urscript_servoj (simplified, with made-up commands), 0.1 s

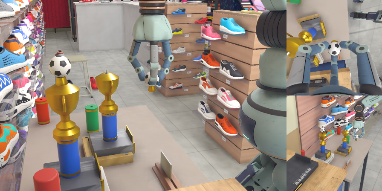R joints -26 8 115 -5 50 -126, 355 178 205, 0 0 -100, -91 42 0, 30, tips 0 -23 146, 21 11 146, -19 11 146. Torso joints 257. Base. Camera 362 886 409, 2 -94 -34, -100 -2 0
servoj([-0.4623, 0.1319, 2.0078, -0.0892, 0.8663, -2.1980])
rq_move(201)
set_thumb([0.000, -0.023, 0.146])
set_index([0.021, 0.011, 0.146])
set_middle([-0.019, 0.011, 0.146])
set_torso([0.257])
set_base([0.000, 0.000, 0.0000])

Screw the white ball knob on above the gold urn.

servoj([-0.4546, 0.1040, 1.8918, -0.0772, 1.0139, -2.3803])
rq_move(227)
set_thumb([0.000, -0.008, 0.139])
set_index([0.001, 0.000, 0.135])
set_middle([-0.001, 0.000, 0.136])
